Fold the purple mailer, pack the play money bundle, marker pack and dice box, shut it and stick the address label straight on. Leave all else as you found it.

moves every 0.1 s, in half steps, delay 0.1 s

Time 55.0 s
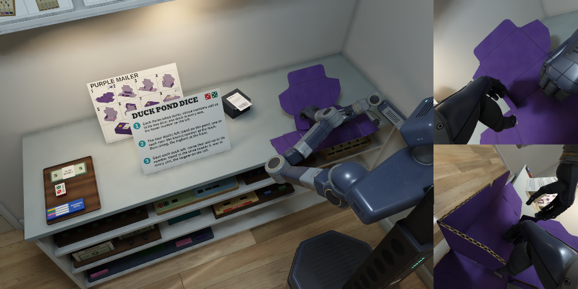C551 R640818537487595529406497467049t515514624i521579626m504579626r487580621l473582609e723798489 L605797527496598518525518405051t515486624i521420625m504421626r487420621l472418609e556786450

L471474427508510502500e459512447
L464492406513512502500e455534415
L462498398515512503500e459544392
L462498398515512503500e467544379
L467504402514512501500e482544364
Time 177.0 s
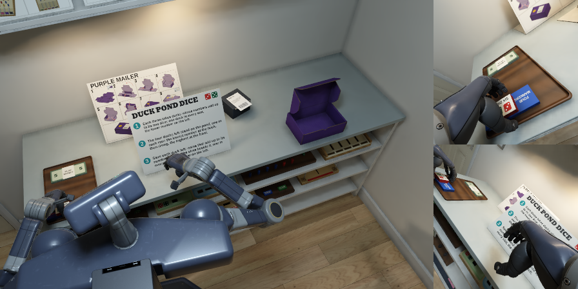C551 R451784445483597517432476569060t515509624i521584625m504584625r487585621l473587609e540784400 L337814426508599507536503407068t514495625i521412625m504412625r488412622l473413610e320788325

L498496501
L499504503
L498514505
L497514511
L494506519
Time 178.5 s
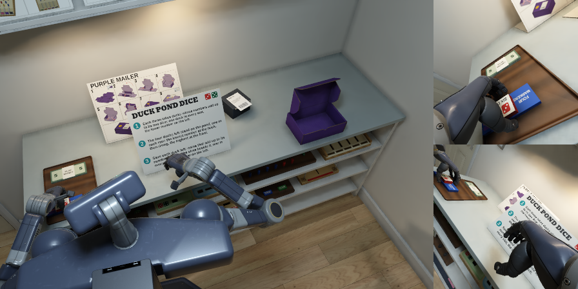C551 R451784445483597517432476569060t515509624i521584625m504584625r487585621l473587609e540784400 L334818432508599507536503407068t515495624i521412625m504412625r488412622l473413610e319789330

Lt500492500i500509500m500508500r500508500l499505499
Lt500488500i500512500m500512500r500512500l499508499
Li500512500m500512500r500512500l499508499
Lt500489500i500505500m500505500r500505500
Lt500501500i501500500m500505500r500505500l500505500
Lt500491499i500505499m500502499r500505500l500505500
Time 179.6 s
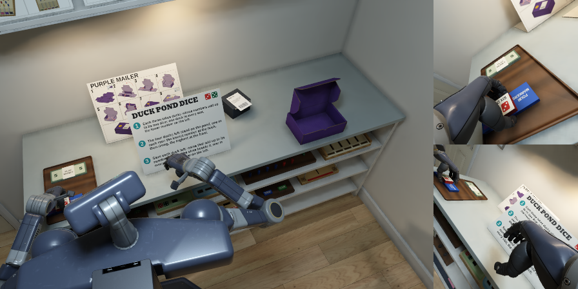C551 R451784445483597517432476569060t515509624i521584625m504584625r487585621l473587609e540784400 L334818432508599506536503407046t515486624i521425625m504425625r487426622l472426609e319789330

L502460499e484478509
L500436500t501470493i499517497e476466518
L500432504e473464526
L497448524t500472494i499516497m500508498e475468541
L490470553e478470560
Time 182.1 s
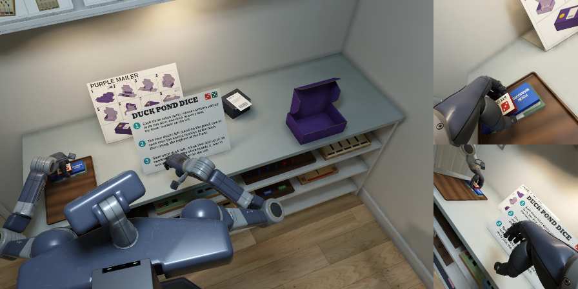C551 R451784445483597517432476569060t515509624i521584625m504584625r487585621l473587609e540784400 L326815473509599507536503407046t515486624i521425625m504426625r488426622l472429609e315778368

hold
hold
L502500499500502500500t500486498i500507499m500504499r500502500
Lt500501500i500501500m500501500r500501500
Lt500501500i500499500m500499500r500498500l500498500
L501500497t500502500i500497500m500497500r500497500l500497500
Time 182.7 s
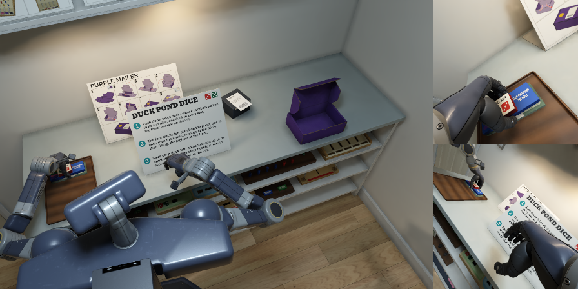C551 R451784445483597517432476569060t515509624i521584625m504584625r487585621l473587609e540784400 L326815474509599507535504406049t515489624i521425625m504425625r488426622l472429609e315778368

Lt500502500i500496500m500496500r500496500l500495500
Lt500506500i500492500m500491500r500490500l500488500
Lt500512500i500485500m500484500r500484500l500479498
Lt500511500i500485500m501480500r500484500l500482497
Lm500488500
Lm500497500
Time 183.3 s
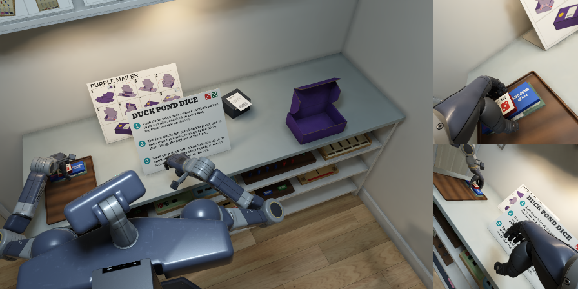C551 R451784445483597517432476569060t515509624i521584625m504584625r487585621l473587609e540784400 L326815473509599507535504406072t515498624i521411626m504411625r487411622l472409608e315778368

hold
hold
Lt500499500
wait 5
L502496499
L502494499
L501502497
L499518498
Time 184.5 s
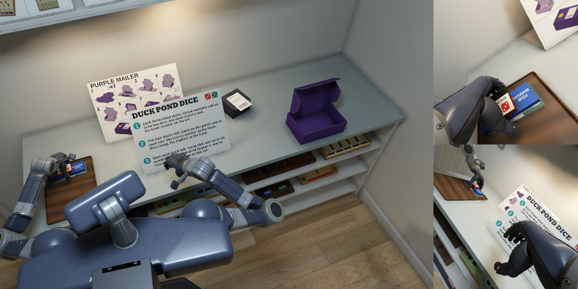C551 R451784445483597517432476569060t515509624i521584625m504584625r487585621l473587609e540784400 L326815473509599507535504406082t515502624i521405626m504404625r487404622l472404606e315778368

L499522498
hold
L501502497
hold
hold
Lt500491500i500508500m500508500r500507500l501513503
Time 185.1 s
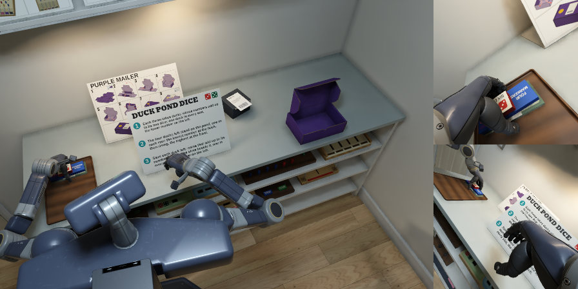C551 R451784445483597517432476569060t515509624i521584625m504584625r487585621l473587609e540784400 L326818473509599507535503406082t515501624i521405625m504404625r487404622l472404606e316779368

Lt500487500i500512500m500512500r500511500
Lt500487500i500511500m500512500r500511500l500510502
Lt500496500i500499500m500502500l500500501
Lt500488500i500504500m500501500r500504500l500500499
Lt501476498i500510499m500504499r500502499l500501500
Lt502468496i500515499m500507499r500504499
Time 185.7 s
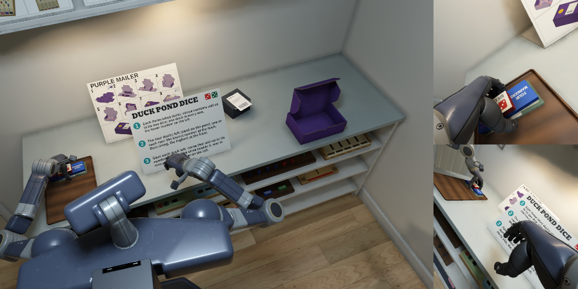C551 R451784445483597517432476569060t515509624i521584625m504584625r487585621l473587609e540784400 L326818473509599507535503406065t515494624i521414626m504415625r487416622l472415610e316779368

Lt502470496
Lt502469495i499516498m500509499r500505500l500503500
hold
L500494500e496492502
L500482500
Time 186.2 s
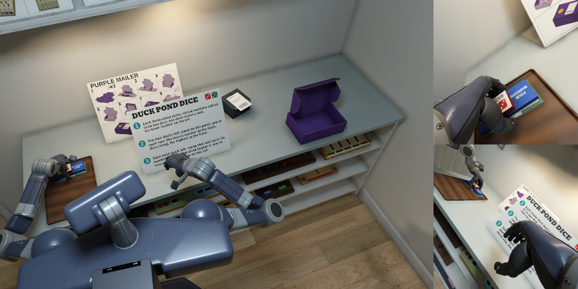C551 R451784445483597517432476569060t515509624i521584625m504584625r487585621l473587609e540784400 L326818473509599506535503406060t515492624i520416625m504416625r487416622l472420610e316779368

L499462498
L501444497
L507438492
L515444485500506500500
L526456472500512500500t500469495e489480488
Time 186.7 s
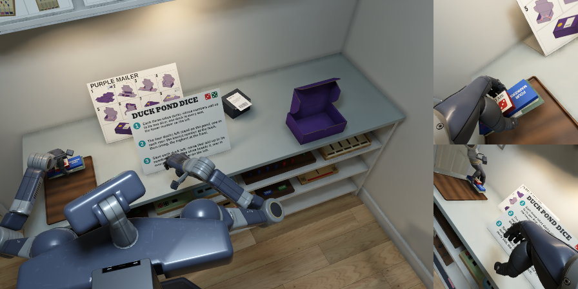C551 R451784445483597517432476569060t515509624i521584625m504584625r487585621l473587609e540784400 L326806472509599507535504406060t516491624i520416625m504416625r487416622l472420610e314775369

L540468457500518500500e488490475
L552478446500522500500e492502468
L559484440500524500500e494510464
L559486438500524500500e495508466
L559486438499526498500e496506468
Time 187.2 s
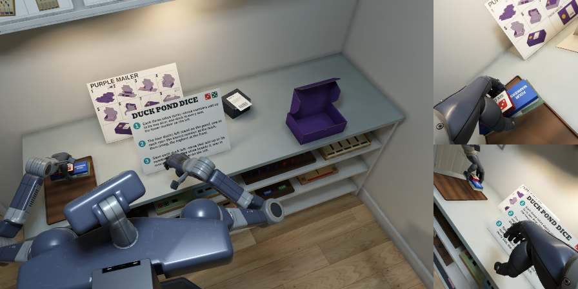C551 R451784445483597517432476569060t515509624i521584625m504584625r487585621l473587609e540784400 L339800460509599506516504401060t516491624i520416625m504416625r487416622l472420610e312773361

L560486439499526498500e498504471
L559486438500526500500t499469495
L559486438498526501500
L559486438497526499500
L560486439499526498500e498500480
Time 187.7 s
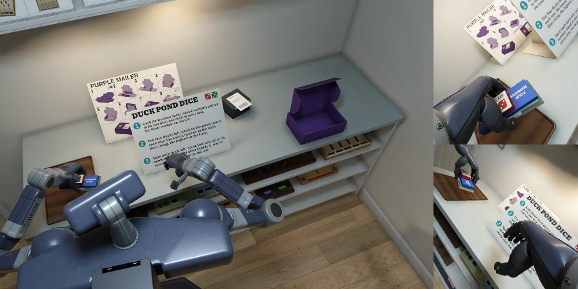C551 R451784445483597517432476569060t515509624i521584625m504584625r487585621l473587609e540784400 L355796443510599503492504400060t515491624i520416625m504416625r487416622l472420610e311775353

L559486440500524500500
L558486439500524500500
L559486438499526498500
L546488452499520498500
L521492477
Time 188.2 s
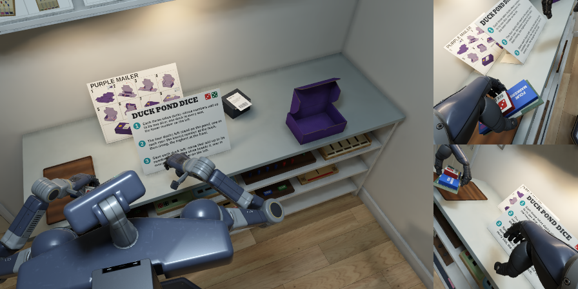C551 R451784445483597517432476569060t515509624i521584625m504584625r487585621l473587609e540784400 L370793428511599501471504404060t515491624i520416625m504416625r487416622l472420609e311776348

L504498495498502501500
hold
L499498498
B500499500
B500495500
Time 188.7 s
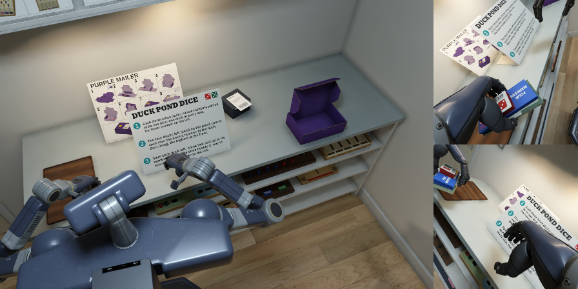C551 R451784445483597517432476569060t515509624i521584625m504584625r487585621l473587609e540784400 L372792425510599500467503406060t515491624i520416625m504416625r487416622l472420610e311776348

B500489501
B501484502
L507498501500500500500 B501478502
L504498500 B501473502
B501468503
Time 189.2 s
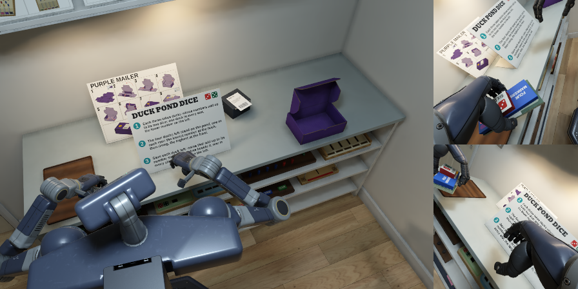C551 R458784448483597517431476569060t515509624i521584625m504584625r487585621l473587609e546784402 L379793427511599500468503405060t515491624i520416625m504416625r487416622l472420609e317776349

B501463504
B502458504
B502453504
B502449505
B502445506
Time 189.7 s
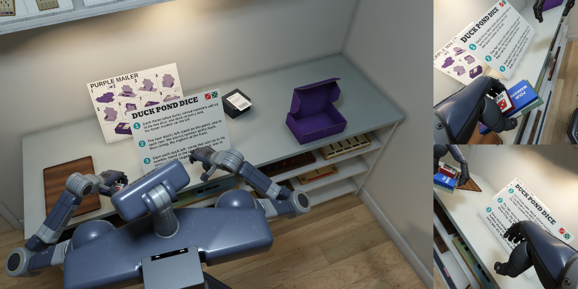C551 R476784453483597517431476568060t515509624i521584625m504584625r487585621l473587609e566784409 L397793431511599500469503405060t515491624i520416625m504416625r487416622l472420610e338776353

B502442506
B502439506
B503436506
B503433506
B503431506
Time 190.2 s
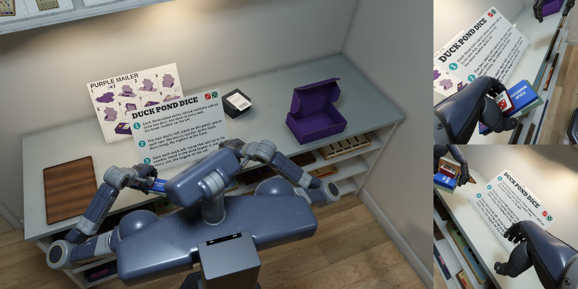C551 R508784463482597517429476566060t515509624i521584625m504584625r487585621l473587609e596784420 L430792440511599500471503404060t515491624i520416625m504416625r487416622l472420610e369776359

B503429507
B503428507
B503427507
B503426507
B503426507
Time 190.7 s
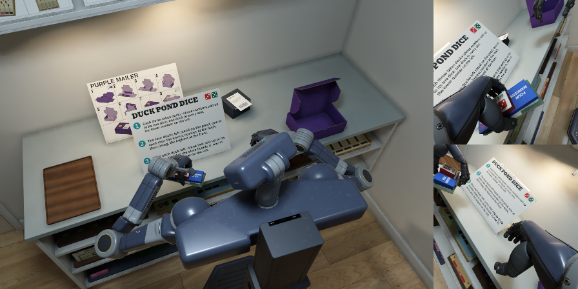C551 R543784476482597516427476564060t515509624i521584625m504584625r487585621l473587609e631784435 L465792450511599500474503404060t515491624i520416625m504416625r487416622l472420609e406776368

B503427507
B503428507
B503429507
B503431506
Lt499469495i501516499r501505500 B502433506
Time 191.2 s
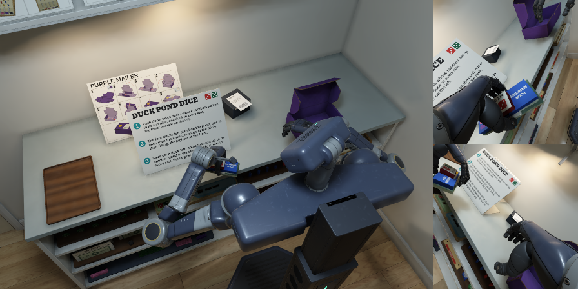C551 R574784488481597515426476562060t515509624i521584625m504584625r487585621l473587609e667784451 L498792461511599501476503403060t515491624i520416625m504416625r487416622l472420609e444776378

B502435506
B503438506
B503441506
B502445506
B502449505
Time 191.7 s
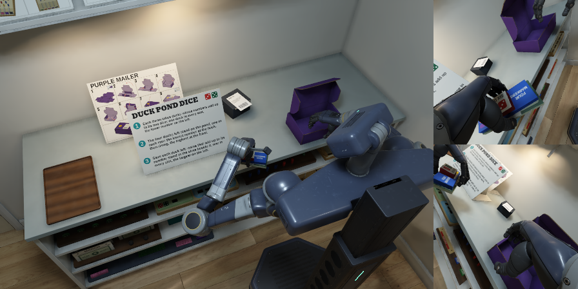C551 R607784502481597515424476560060t515509624i521584625m504584625r487585621l473587609e698784465 L531792472511599501479503402060t513491624i521416626m504416625r488415622l472420609e477776387

B502453504
B501457504
Lt502470495m500510498r500505499 B501462504
B501467503
B501472502
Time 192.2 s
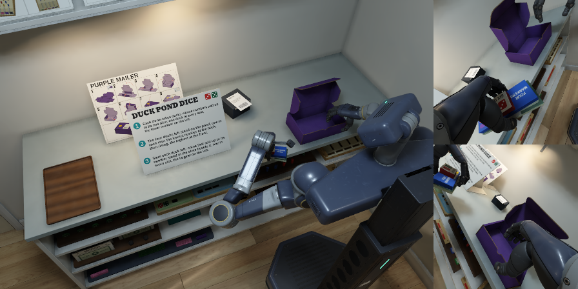C551 R628784511480597515423476559060t515509624i521584625m504584625r487585621l473587609e720784476 L552792480511599501480503402060t514491624i521416626m504416625r487415622l472420609e500776394

B501477502
B501483502
B500488501
B500494501
hold
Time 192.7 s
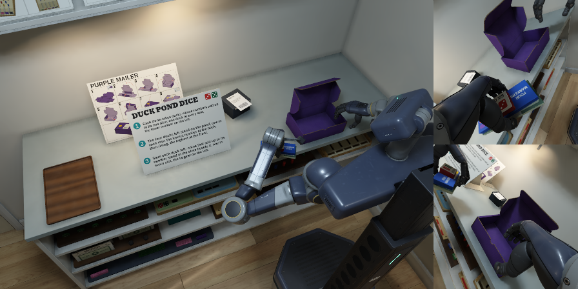C551 R636784514480597514423476559060t515509624i521584625m504584625r487585621l473587609e730784481 L561792483511599501481503402060t514491624i521416626m504416625r487416621l472420609e511776398

hold
hold
hold
hold
R529496523493508504500 L531498519500492500500
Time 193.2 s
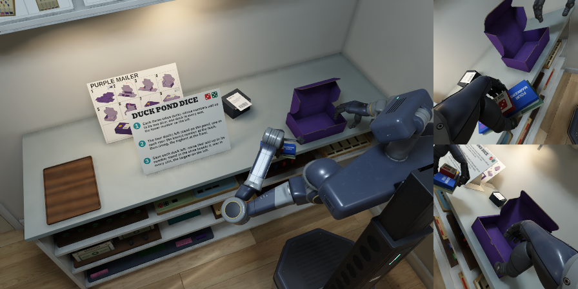C551 R636784514481597515423476559060t515509624i521584625m504584625r487585621l473587609e731784482 L561792483511599501481503402060t514491624i521416626m504416625r487416621l472420609e511776398

R556492547487516505500 L559498541500484500500
R569490558483518507500 L574498551501482502500
R569490558483518507500 L572500552501480502500
R568490556483518507500e516490484 L570500548500480500500
R564490554485518506500e514486492 L569498547502482499500t502469495i499516498r500505500
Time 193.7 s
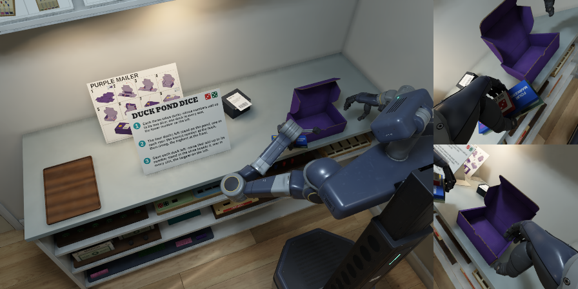C551 R649782526477597506432480570060t515509624i521584625m504584625r487585621l473587609e734785476 L575793494510599502494503400060t514491624i521416626m504416625r487416621l472420610e511772420

R554490557486518508500e506486503 L570498548502482499500
R538494561484516509500e500486516 L570498548500480500500
R514500567482516510500e489484534 L570498548501480502500
R489506572483514511500e479484546 L570500548503482501500
R473508576484514513500 L567498547502482499500
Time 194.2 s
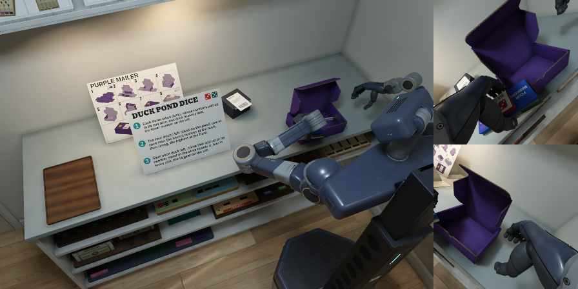C551 R660781545468595493447488584060t515509624i521584625m504584625r487585621l473587609e735781479 L596793509509599505514503401060t515491624i521416625m503416625r487416622l472420610e522767450

R471506571483512511500 L567498547502482499500e572482572
R479504541490508508500 L567498547502482499500e577482565
R491500512 L565500548500482500500e579488557
L553504555500486500500e570490544
L537514567503490501500e555496529
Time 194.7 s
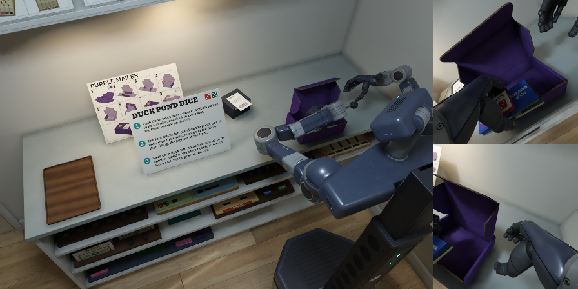C551 R655782557461591486453493588060t515509624i521584625m504584625r487585621l473587609e729778488 L613794522509599506529503404060t515491624i521416625m503416625r487416622l472420610e543763469

L515528569502494499500e536502516
L502542563e522512506
L497558540e511524499
L497568515e502532492
L496566502e499534489
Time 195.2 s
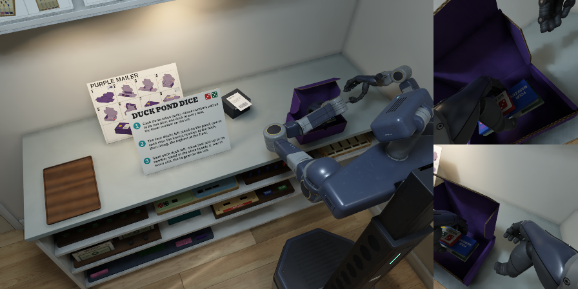C551 R655782557461591487453493588060t515509624i521584625m504584625r487585621l473587609e729778488 L618803538508599506534503406060t515491624i521416625m503416625r487416622l472420610e553764474

L496556500e500528491
R499498498 L497546499
L496532497
L498518496
hold
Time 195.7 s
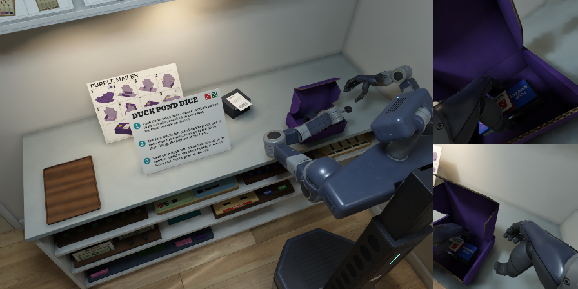C551 R655782557461591487453493588060t515509624i521584625m504584625r487585621l473587609e729778488 L617818539509599506534503406060t515491624i521416625m503416625r487416622l472420610e553772471

Lt500469495m501509499
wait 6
Lt500484499i500508500m500505500r500502500
Lt501500500i500501500m500501500r500501500
Lt500502500i500499500m500499500r500499500l500498500
R498498496 Lt500502500i500497500m500497500r500497500l500497500
Lt500503500i500496500m500496500r500495500l500497500
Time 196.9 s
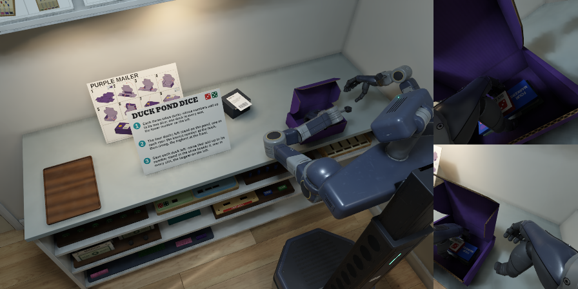C551 R655782557461591487453493588060t515509624i521584625m504584625r487585621l473587609e729778488 L617818540509599507534503406064t515494624i521415626m504415625r487415622l472419610e553772471

Lt500508500i500493500m500492500r500492500l500492499
R499498498 Lt500510500i500494500l501491499
Ll501493499
Ll501497499
Ll500497499
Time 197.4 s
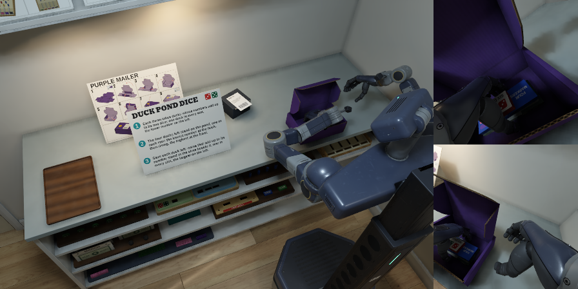C551 R655782557461591487453493588060t515509624i521584625m504584625r487585621l473587609e729778488 L617818540509599507534503406079t515501625i521407626m504407625r487407622l473408608e553772471

L499490494
L501468493
L502442495t500494501i500502500m500502500
L501426493t500488501i500505500m500503500e500462512
L499422487t500499500i501500500m500501500e497458511
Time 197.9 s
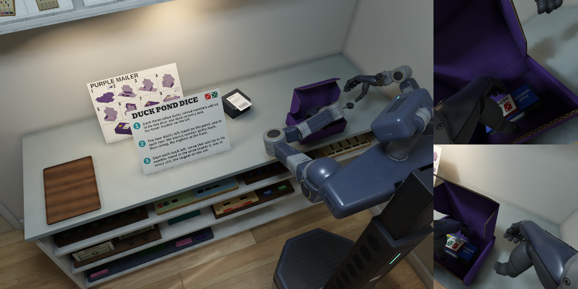C551 R655782557461591487453493588060t515509624i521584625m504584625r487585621l473587609e729778488 L618810539509599507534503406077t515500625i521408626m504408625r487407622l472405607e553769472

L499426478t500502499i500497500m500498500e495466507
L494440460t500504499m500498500e487478501
L487458432e475490491
L472472420e460498481
L451478427e445502471
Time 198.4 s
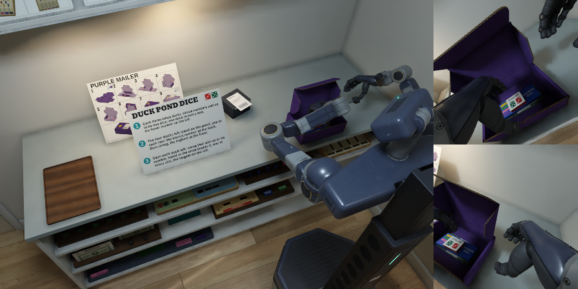C551 R655782557461591487453493588060t515509624i521584625m504584625r487585621l473587609e729778488 L617795530509599507534504406078t515499624i521407626m504407625r487407622l472405607e549762473

L429482441e435504460
L412484452e425506447
L404484462e421508436
L403484469501502497500e422514424
L411482487504506491500e430520418
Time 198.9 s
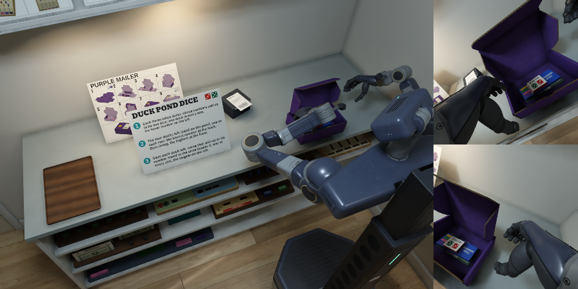C551 R655782557461591487453493588060t515509624i521584625m504584625r487585621l473587609e729778488 L594789514509599507534504406078t515499624i521407626m504407625r487407622l472405607e531763460

L420480512506510481500e442530415
R499498498 L428478540510516469500e459542417
L436476562516520462500
L453478556514516467500
L477488529509508484500
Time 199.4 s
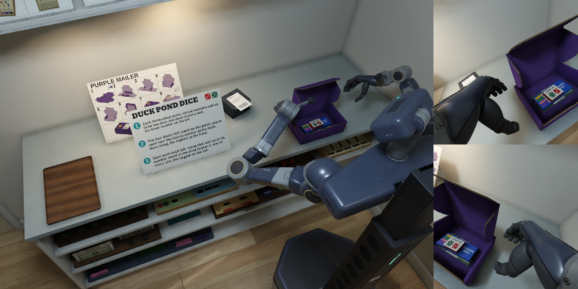C551 R655782557461591487454493588060t515509624i521584625m504584625r487585621l473587609e729778488 L576783523534593513522506403078t515499624i521407626m504407625r487407622l472405607e517772439

hold
hold
hold
R480498488 L520500503
R461500478 L541500507
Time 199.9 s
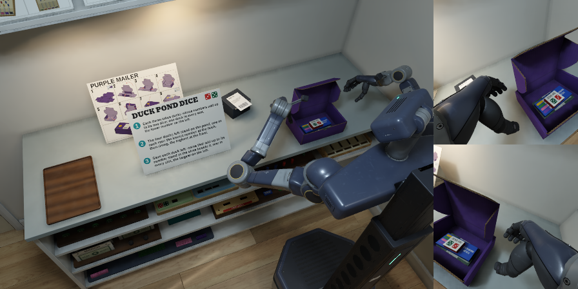C551 R655782557461591487453493588060t515509624i521584625m504584625r487585621l473587609e729778488 L574782526538591515520507402078t515499624i521407626m504407625r487407622l472405607e517775436

R460500472 L547500506
R467498473 L544500501
R469498476 L539498501e512490525
R472498481 L530498501e510488522
R501498497 L498500496e499498498
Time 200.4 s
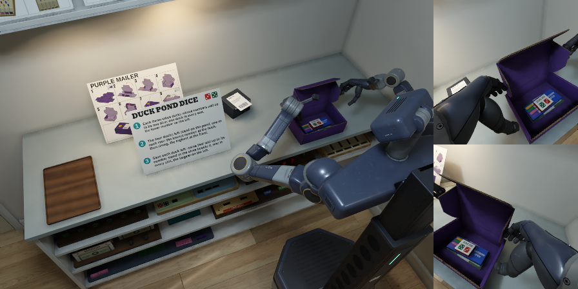C551 R645782550461591487454493588060t515509624i521584625m504584625r487585621l473587609e727779490 L586782527538591515520507402078t515499624i521407626m504407625r487407622l472405607e521774444

R532496512 L465500490e487504475
R543478513 L445498487500508504500
R541454507e515468503 L440498490500516509500
R523430505501502497500e512446518 L439500497500526516500
R504416507502504492500e501430536 L442502502500534521500
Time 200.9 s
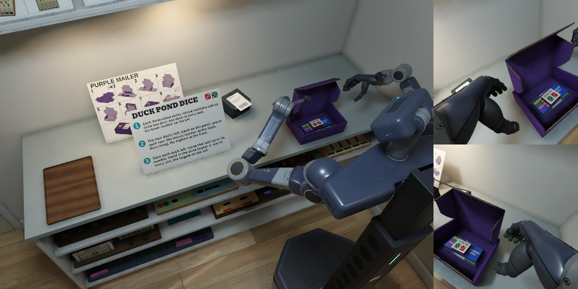C551 R652775553461591487454493588060t515509624i521584625m504584625r487585621l473587609e729776489 L575782526535593512512508401078t515499624i521406626m504407625r487407622l472405607e518773438

R480422522506506481500e483414553 L441502505501536522500
R462432539509510475500e462398564 L441502505501536522500
R450436550510512469500 L449502503502532520500
R447440552510512469500 L460502502502526517500
R444444547511512471500 L475500500501516511500
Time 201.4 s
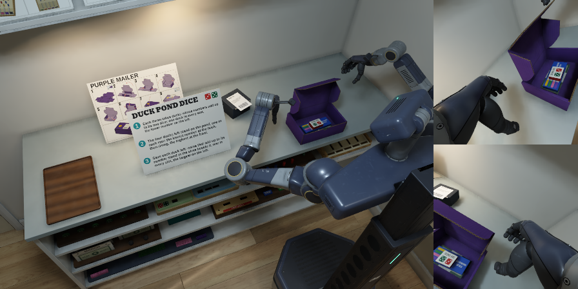C551 R646758562478597494459496591060t515509624i521584625m504584625r487585621l473587609e723752503 L561784527520598504481508402078t515499624i521406626m504407625r487407622l472405607e515769436

R439454538511512474500
R428470519508508482500e422440529
R419488501508504489500
R412502485504502495500
R406512474
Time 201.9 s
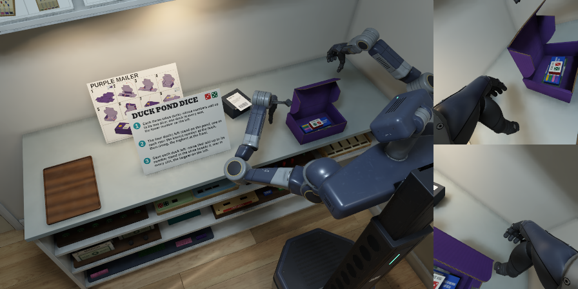C551 R626748570498600503466496594060t515509624i521584625m504584625r487585621l473587609e702733513 L558784527515599503474507404078t515499624i521406626m504407625r487407622l472405607e514768436

R402516472e428492514
R409514472
R445506482
hold
R504500498
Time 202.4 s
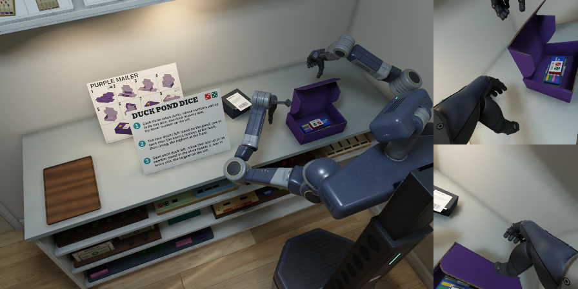C551 R605751564499600503466497594060t515509624i521584625m504584625r487585621l473587609e685732516 L558784527515599503474507404078t515499624i521406626m504407625r487407622l472405607e514768436

R505498497500500500500
hold
hold
hold
R502500499
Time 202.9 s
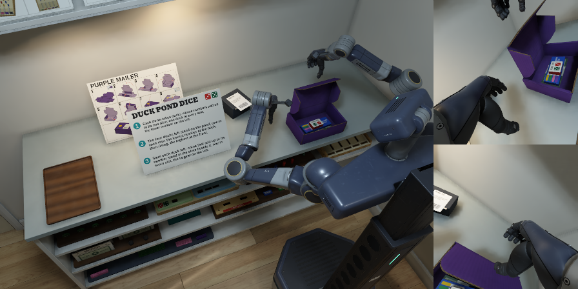C551 R605751564499600503466497594060t515509624i521584625m504584625r487585621l473587609e685732516 L558784527515599503474507404078t515499624i521406626m504407625r487407622l472405607e514768436

R504500500 L502500499
hold
hold
hold
R503514485 L523500526501522506500t500501500i500499500m500499500r501499500l500499500
R508528473 L544502556501546513500
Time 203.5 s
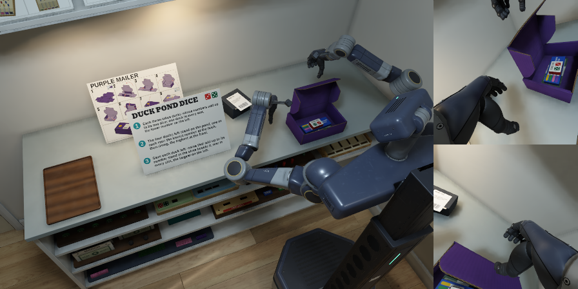C551 R605752564499600503466497594060t515509624i521584625m504584625r487585621l473587609e685732516 L558784528515599503472507404078t515499624i521406626m504407625r487407622l472405607e514768436

R514532467 L555502568501556515500r500499500
R516528464 L554502566503554514500
R519526451497498499500e526510497 L551500559503552514500
R521526443495498498500 L550502554502548512500
R520528441496500497500 L560510547505540509500e567472564
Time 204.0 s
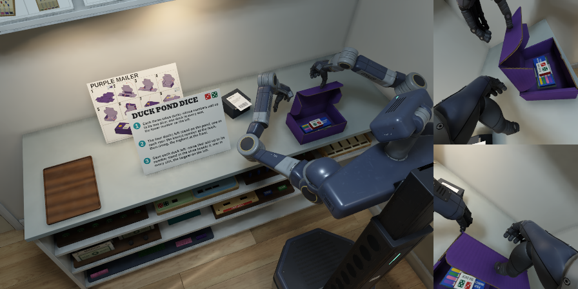C551 R609760553499600502466498594059t515510624i521584625m504584625r487585621l473587609e692736516 L571785546502600499429501430080t515500624i521406626m504406625r487406622l473406607e527761458

R519532444496500497500t500499501 L570522544505532504500
R520538446 L578528546506530503500
R518542446t500498501 L586532549506530503500
R519546451 L579538541506526503500
R516548455t500499500i500500501e522520495 L567544530505522502500
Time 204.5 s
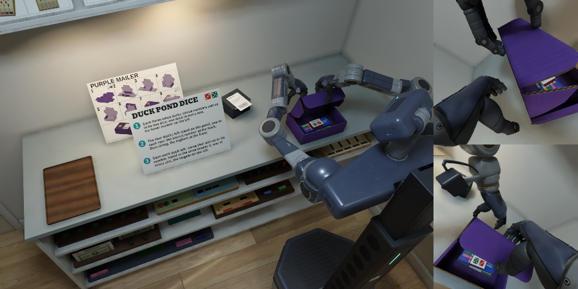C551 R614770539500600500466500594061t515509625i521585625m504585625r487585621l473587609e699741515 L592792559498600503410500456080t515500624i521406626m504406625r487406622l473406607e549756474

R513544461t500499500i500498501r500498500l500497500e518516495 L545552512503512501500
R508536468t500505499i500495500m500498500r500494500l500494500e512520498 L529558495
R503520480t500507500 L516548484
Rt500507500i500496500m500498500 L512526480
R498502496t500507500i500495500m500497500r500496500l500497500 L506510483
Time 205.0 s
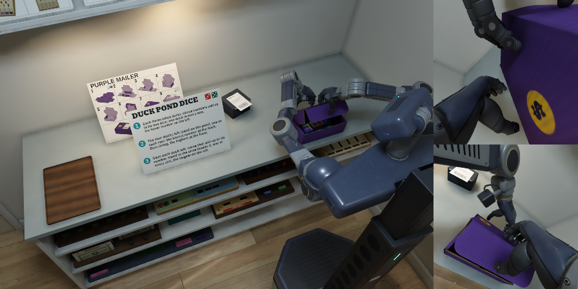C551 R617779531500600500466500594057t515511625i521582625m504584625r487580621l473581609e703746514 L602806560498600504407499463080t515500624i521406626m504406625r487406622l473406607e561759477

Ri500495500m500497500
Rt500506499i500495500m500497500r500497500l500497500
Rt500504500m500497500r500497500l499497500
Ri500496500m500497500r500496500 Li501500500
Rt500502500l500498500
Rt500501500i500498500r500499500 L498498496
